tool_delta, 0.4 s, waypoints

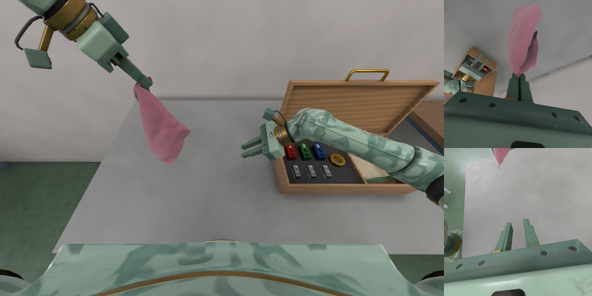R 80 417 287, -74 67 6, 7 -1 100, 24. L -181 190 327, 35 91 23, -57 1 82, 2. Base. Head 0 54. Camera 591, 0 81 58, 100 0 0

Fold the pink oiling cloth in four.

R500500500500500500500 L497500499512488517498 E499500
